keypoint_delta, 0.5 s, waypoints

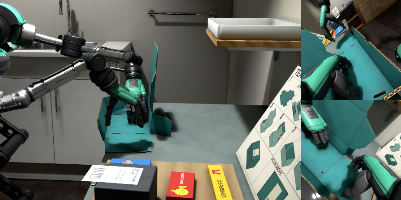R -80 373 1120, -9 99 12, 95 5 30, 82, tips 15 -2 125, 21 95 125, 4 95 125, -13 96 122, -27 94 107. L -69 428 1348, 2 100 0, -9 0 100, 71, tips 15 -4 124, 21 -90 125, 4 -89 125, -13 -90 121, -27 -91 109. Base. Camera 1245, 0 26 97, 100 -1 0

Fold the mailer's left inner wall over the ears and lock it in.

R458474586456471475454513491t500500500i500500500m500500500r500501500l499503499 L503515496494497517496505501t500500500i500501500m497484501r500500500l500499500 B500500500
